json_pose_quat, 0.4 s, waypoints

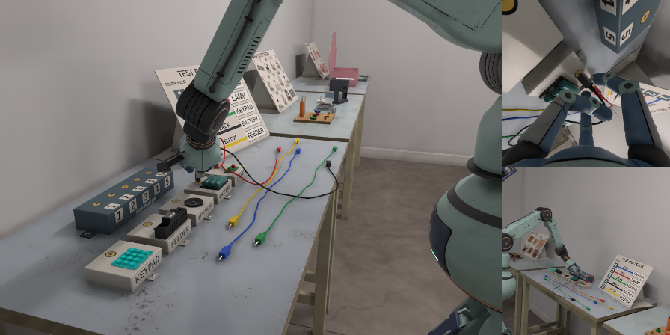R 578 -82 59, 34 -60 -72, 34 -64 69, 31, tips 0 28 103, 18 10 147, -18 10 147. Base. Camera 191 722 378, 29 -90 -33, -95 -31 0
{"arm": {"position": [0.578, -0.082, 0.059], "rotation": [0.359, 0.899, 0.230, 0.100], "gripper": 0.031, "thumb": [0.000, 0.028, 0.103], "index": [0.018, 0.010, 0.147], "middle": [-0.018, 0.010, 0.147]}, "base": [0.000, 0.000, 0.000]}

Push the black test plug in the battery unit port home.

{"arm": {"position": [0.579, -0.082, 0.067], "rotation": [0.334, 0.906, 0.241, 0.093], "thumb": [0.000, 0.028, 0.102], "middle": [-0.019, 0.011, 0.147]}}
